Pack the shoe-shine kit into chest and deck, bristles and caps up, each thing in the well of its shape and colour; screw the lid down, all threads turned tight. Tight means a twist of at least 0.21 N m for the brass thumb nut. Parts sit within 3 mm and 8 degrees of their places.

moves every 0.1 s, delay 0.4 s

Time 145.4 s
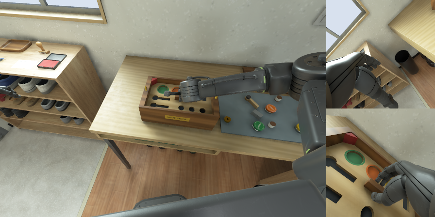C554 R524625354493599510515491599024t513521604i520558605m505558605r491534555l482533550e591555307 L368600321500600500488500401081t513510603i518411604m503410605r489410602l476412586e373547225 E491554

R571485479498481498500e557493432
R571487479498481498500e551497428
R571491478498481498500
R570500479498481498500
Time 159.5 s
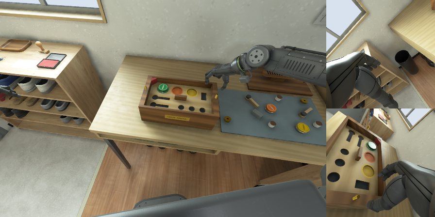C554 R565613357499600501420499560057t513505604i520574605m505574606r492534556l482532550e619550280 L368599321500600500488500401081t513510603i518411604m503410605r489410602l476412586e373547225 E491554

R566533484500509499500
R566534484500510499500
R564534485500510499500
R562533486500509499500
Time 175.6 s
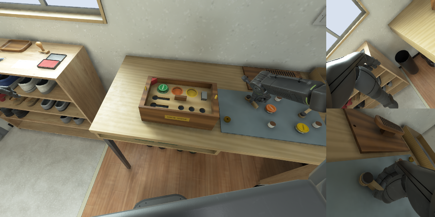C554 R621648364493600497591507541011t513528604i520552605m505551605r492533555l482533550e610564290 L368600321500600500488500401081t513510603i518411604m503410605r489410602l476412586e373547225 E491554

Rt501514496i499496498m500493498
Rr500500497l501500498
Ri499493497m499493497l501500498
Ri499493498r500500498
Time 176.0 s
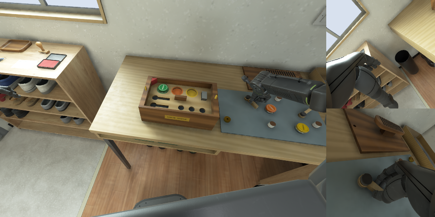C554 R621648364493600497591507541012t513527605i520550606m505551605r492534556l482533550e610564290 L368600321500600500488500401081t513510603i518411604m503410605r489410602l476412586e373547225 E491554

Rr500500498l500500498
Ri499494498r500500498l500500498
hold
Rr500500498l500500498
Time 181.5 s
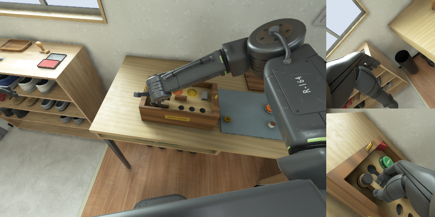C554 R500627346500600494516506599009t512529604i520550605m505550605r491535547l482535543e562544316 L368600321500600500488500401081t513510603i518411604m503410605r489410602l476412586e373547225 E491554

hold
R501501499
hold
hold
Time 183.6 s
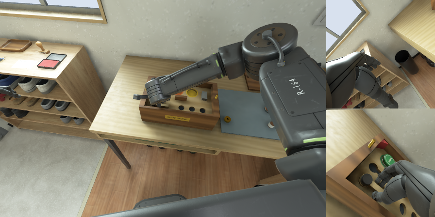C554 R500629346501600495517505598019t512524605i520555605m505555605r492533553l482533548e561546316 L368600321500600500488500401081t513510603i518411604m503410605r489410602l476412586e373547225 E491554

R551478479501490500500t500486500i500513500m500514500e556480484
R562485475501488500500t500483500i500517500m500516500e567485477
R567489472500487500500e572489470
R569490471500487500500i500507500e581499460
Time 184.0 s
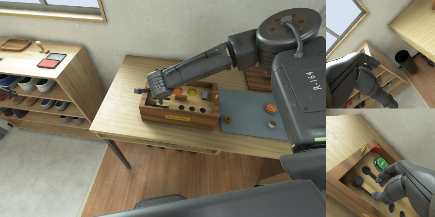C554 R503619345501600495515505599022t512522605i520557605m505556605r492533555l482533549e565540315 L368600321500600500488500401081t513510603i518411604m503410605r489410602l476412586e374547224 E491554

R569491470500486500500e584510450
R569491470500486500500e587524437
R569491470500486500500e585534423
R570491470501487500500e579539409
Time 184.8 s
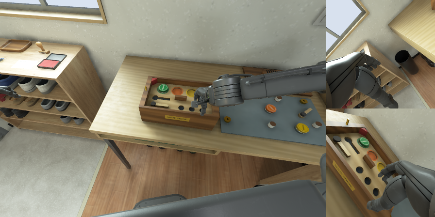C554 R544611328501600497486503599058t513504605i520574606m505574605r492534555l482533550e616542285 L368600321500600500488500401081t513510603i518411604m503410605r489410602l476412586e373547225 E491554

R569491471501486501500
R569491471501486500500e498524404
R569491471501486500500e490518418
R567491472501487500500e487512430
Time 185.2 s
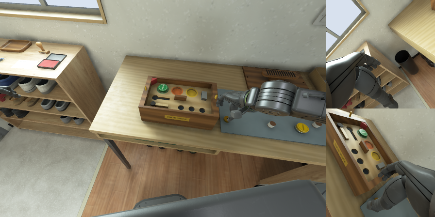C554 R565608319501600498472502596058t513504605i520574606m505574605r492534555l482533550e630553251 L368600321500600500488500401081t513510603i518411604m503410605r489410602l476412586e373547225 E491554

R563491474501488500500e486508445
R554492478501489500500e488506460
R543494482500491500500e491505474
R527496488
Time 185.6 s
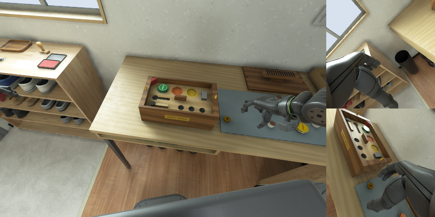C554 R586606311500600499458501591058t513504605i520574606m505574605r492534555l482533550e628559223 L368600321500600500488500401081t513510603i518411604m503410605r489410602l476412586e373547226 E491554

hold
hold
R502500499
hold
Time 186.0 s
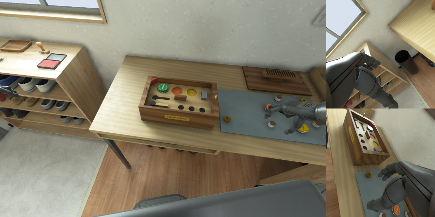C554 R599604305500600500450500586058t513504605i520574606m505574605r492534555l482533550e625561214 L368599322500600500488500401081t513510603i518411604m503410605r489410602l476412586e373547226 E491554

hold
hold
hold
R500500499
hold
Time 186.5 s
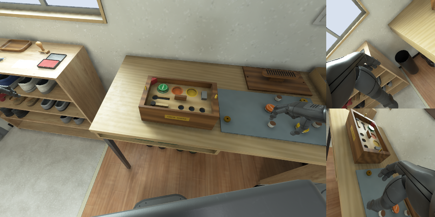C554 R601603304500600500448500586058t513504605i520574606m505574605r492534555l482533550e625561212 L368599321500600500488500401081t513510603i518411604m503410605r489410602l476412586e373547226 E491554

hold
B501497500
R500500499 B502489500
B504477500
B506465500
B508454499
B510445499
B511439499
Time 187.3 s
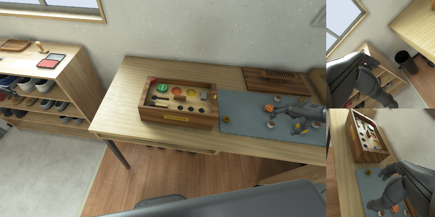C554 R602603305501600500448500586058t513504605i520574606m505574605r492534555l482533550e625561213 L368600322501600500488500401081t513510603i518411604m503410605r489410602l476412586e373547226 E491554

B512436499
B512436499
B512437499
B511441500
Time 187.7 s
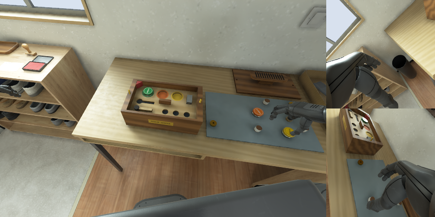C554 R602603305500600500448500586058t513504605i520574606m505574605r492534555l482533550e625561213 L368599322500600500488500401081t513510603i518411604m503410605r489410602l476412586e373547226 E491554

B509448500
B507458500
B506469499
B504481499
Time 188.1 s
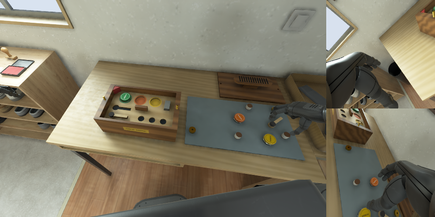C554 R601603304500600500448500586058t513504605i520574606m505574605r492534555l482533550e624561212 L368599321500600500488500401081t513510603i518411604m503410605r489410602l476412586e372547225 E491554

hold
hold
hold
hold
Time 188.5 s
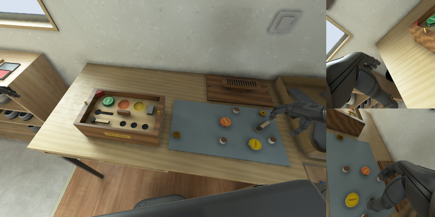C554 R601604304500600500448500586058t513504605i520574606m505574605r492534555l482533550e622561212 L367599321500600500488500401081t513510603i518411604m503410605r489410602l476412586e370547225 E491554

hold
hold
hold
hold
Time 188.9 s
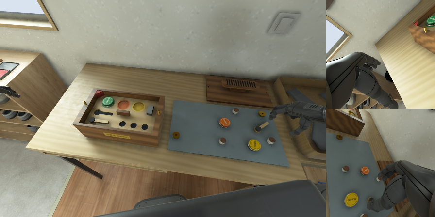C554 R602603305500600500448500586058t513504605i520574606m505574605r492534555l482533550e626561213 L368600322500600500488500401081t513510603i518411604m503410605r489410602l476412586e374547226 E491554

hold
R499510499500497500500
R500523499500494500500
R500539499500489500500
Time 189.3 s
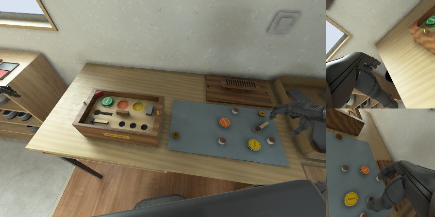C554 R601603304500600500448500586058t513504605i520574606m505574605r492534555l482533550e625561212 L368599321500600500488500401081t513510603i518411604m503410605r489410602l476412586e373547226 E491554

R500550499500486500500e503505511
R500558499500484500500e504508516
R499561499501483500500e505508521
R499560499501483500500e505509524
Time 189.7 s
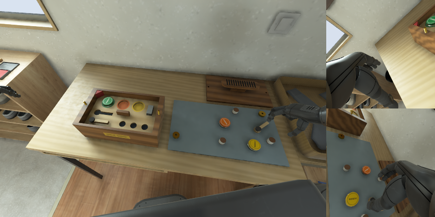C554 R601609305500600500444500583058t513504605i520574606m505574605r492534555l482533550e625561214 L368599322500600500488500401081t513510603i518411604m503410605r489410602l476412586e373547226 E491554

R499556499501485500500e507501527
R500546499500488500500e507496526
R500536498500491499500e507491526
R501522498
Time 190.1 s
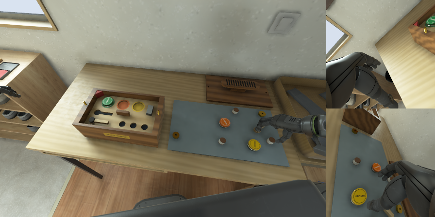C554 R601627305500600500430500572058t513504605i520574606m505574605r492534555l482533550e627563219 L368599321500600500488500401081t513510603i518411604m503410605r489410602l476412586e373547226 E491554

hold
hold
R500501499
hold
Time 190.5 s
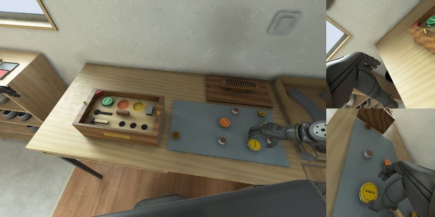C554 R601639305500600500423500564058t513504605i520574606m505574605r492534555l482533550e628562226 L368599321500600500488500401081t513510603i518411604m503410605r489410602l476412586e373547225 E491554

hold
R500505500
R500511499t500502500i500499500m500497500e502496509
R500516499t500504500i500496500e503493514
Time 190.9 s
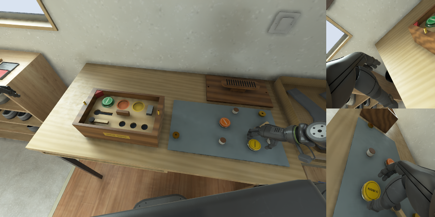C554 R601641305500600500422500563058t513504605i520574606m505574605r492534555l482533550e629561228 L368599321500600500488500401081t513510603i518411604m503410605r489410602l476412586e373547226 E491554

R501518499e503492517
R501514499t500503500i500499500e502495514
Rt500509500i500497500m500495500r500500499l500500499e501497508
Rt500501500i500500499m500499500r500500501l501500500
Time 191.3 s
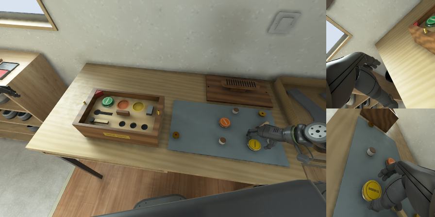C554 R601643305500600500422500563055t513505605i520573606m505572605r492534555l482533550e629560230 L368599321500600500488500401081t513510603i518411604m503410605r489410602l476412586e373547226 E491554

Rt500506499i500496499m500496499r500500499l500500499
R500500499t501512498i499493499m500493498r500500498l501500498
Rt501518497i499490500m500490498
Rr500500497l501500498
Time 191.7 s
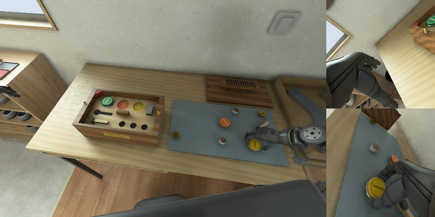C554 R601647304500600500422500563046t513511605i520570605m505569605r492533555l482533550e630559233 L368599321500600500488500401081t513510603i518411604m503410605r489410602l476412586e373547225 E491554

Rt501517497i500490499m500490498l500500498
Rt501518497r500500498
Rr500500498l500500498
Ri499491499r500500498
hold
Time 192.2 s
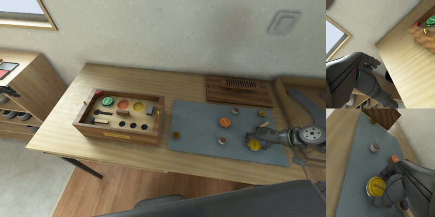C554 R601647305500600500422500563042t513513604i520567605m505567605r492533552l483533547e630559234 L368599321500600500488500401081t513510603i518411604m503410605r489410602l476412586e373547226 E491554

R499498499r500501498l500501498
R496490500e501492500
R489480503e502486501
R474473508e503479510
R458471512m500491499r500501499l500501499
R444472516500500501500
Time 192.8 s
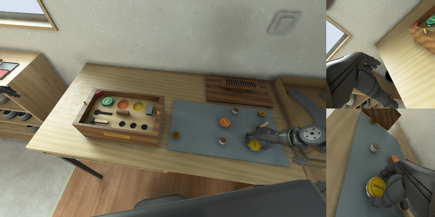C554 R601647305500600500422500563041t513512604i520567605m505566605r492533550l482533545e630559234 L368599321500600500488500401081t513510603i518411604m503410605r489410602l476412586e373547225 E491554

R436474519
R432475520
R431475520m500491498r499501499
R431475519
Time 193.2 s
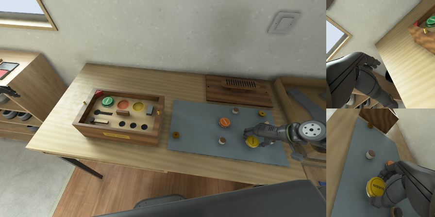C554 R595640307501600500422501563041t513513604i520567605m505566605r492534548l482534543e630554236 L368599322500600500488500401081t513510603i518411604m503410605r489410602l476412586e373547226 E491554

R431475519
R432475520
R432475520
R432475520e476496564
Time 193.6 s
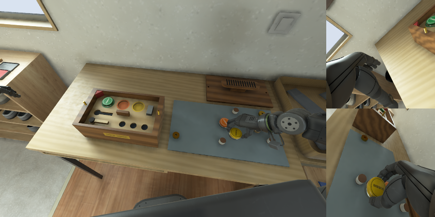C554 R573632314501600500422501563041t513513604i520567605m505566605r491535547l482535543e630552251 L368599321500600500488500401081t513510603i518411604m503410605r489410602l476412586e373547225 E491554

R432475520
R432475520
R432475520
R432475519
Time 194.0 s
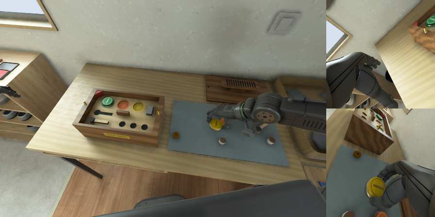C554 R554626319500600500422501563041t513513604i520567605m505566605r491536547l482535543e627553264 L368599321500600500488500401081t513510603i518411604m503410605r489410602l476412586e373547225 E491554

R432475519e450491557
R432476519e445491552
R432478520e440489548
R431487520
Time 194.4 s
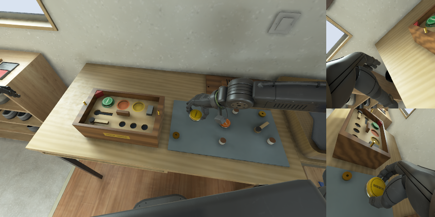C554 R533618326500600500422501563041t513513604i520567605m505566605r491536547l482535543e617551284 L368599321500600500488500401081t513510603i518411604m503410605r489410602l476412586e373547225 E491554

R431496520
R432509520
R434520519
R439529518e434520521
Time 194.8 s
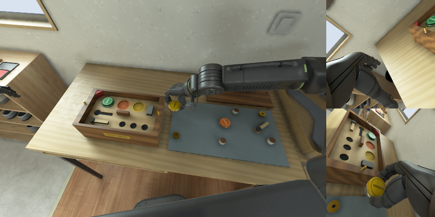C554 R510611333500600499422501563041t513513604i520567605m505566605r491536547l482535543e597548304 L368600321500600500488500401081t513510603i518411604m503410605r489410602l476412586e373547225 E491554

R446534516
R461534512
R476532507
R489523503
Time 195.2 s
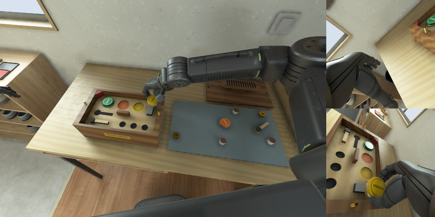C554 R488613340501600499422501563041t513513604i520567605m505566605r491536547l482535543e577552313 L368600321500600500488500401081t513510603i518411604m503410605r489410602l476412586e373547225 E491554

hold
hold
hold
hold
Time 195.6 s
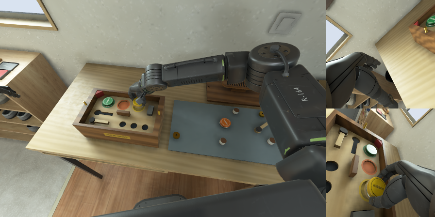C555 R476623344500600499422501563041t513513604i520567605m505566605r491536547l482535543e565557315 L368600321500600500488500401081t513510603i518411604m503410605r489410602l476412586e374547224 E491554

hold
hold
hold
R502499500
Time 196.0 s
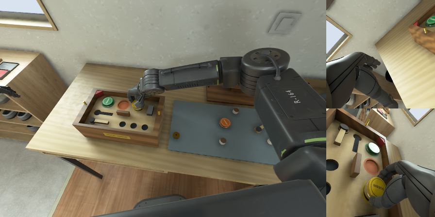C554 R475626344500600500422500563041t513513604i520567605m505566605r491536547l482535543e564559315 L368599321500600500488500401081t513510603i518411604m503410605r489410602l476412586e373547225 E491554

hold
hold
R502499499
hold
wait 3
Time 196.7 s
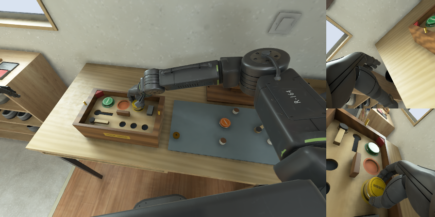C554 R475626344500600500422500563041t513513604i520567605m505566605r491536547l482535543e564559315 L368599321500600500488500401081t513510603i518411604m503410605r489410602l476412586e373547224 E491554

R501501499501500499500
R501504499502500499500
R502506499
R502507499
R502507499
R501507499
R501505499
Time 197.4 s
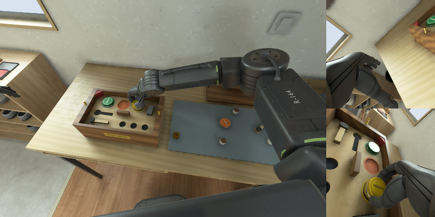C554 R475626344501600501422500563041t513513604i520567605m505566605r491536547l482535543e564559315 L368599321500600500488500401081t513510603i518411604m503410605r489410602l476412586e373547225 E491554

hold
hold
hold
Rt500509499i499495500m500495499
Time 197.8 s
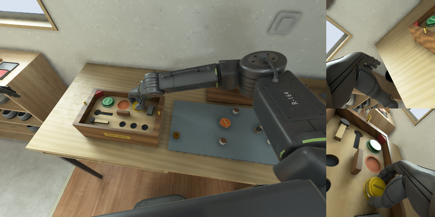C554 R476629344501600502422500563041t513513604i520567605m505566605r491536547l482535543e564561315 L368599321500600500488500401081t513510603i518411604m503410605r489410602l476412586e373547225 E491554

Rt500499500i500499500m500499500
Ri500501500m500501500
Rt500499500i500502500m500502500
Rt500499500i500503500m500503500
Rt500498500i500503500m500503500
Rt500494500i500505500m500506500r500500502l500499503
Rr500499503
Rt500496500r500498506l501498505
Rl500500503
Rr500500503l500500503
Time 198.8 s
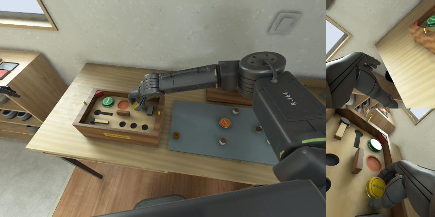C554 R476629344501600502422500563048t513509605i520570605m505570606r491536547l482535543e564561315 L368599321500600500488500401081t513510603i518411604m503410605r489410602l476412586e373547225 E491554

Rr500500502l500500502
hold
Rr500500502
Rl501500501
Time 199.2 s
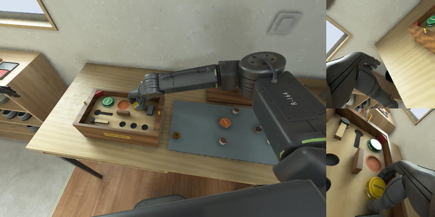C554 R476629344501600502422500563057t513504605i520574605m505574606r491534553l481533548e564561315 L368599321500600500488500401081t513510603i518411604m503410605r489410602l476412586e373547225 E491554

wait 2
R501486499i500501500
R503473499
R513464498e513477501
R527465495e526476498
R546474493e544479492
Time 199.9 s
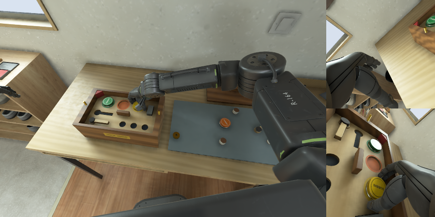C554 R476629344501600502422500563057t513504605i520574605m505574606r491534555l482533550e564561315 L368599321500600500488500401081t513510603i518411604m503410605r489410602l476412586e373547225 E491554

R561484492e556484486
R572492491
R577497490
R578501489
